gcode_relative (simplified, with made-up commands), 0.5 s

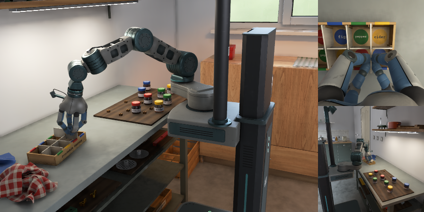R 514 348 68, 24 3 -97, -55 -82 -16, 4, tips 0 -12 156, 11 0 157, 0 12 156, -11 0 156. Base. Camera -393 1319 592, 43 -84 -32, -90 -44 -3

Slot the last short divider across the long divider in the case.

G91 G1 X2.4 Y-0.3 Z-21.9 A-0.6 B2.3 C-0.1 S1.8
M100 (thumb) 0.0 -13.1 6.3
M100 (index) 21.1 0.0 12.9
M100 (middle) 0.0 21.1 13.0
M100 (ring) -20.5 0.0 11.9
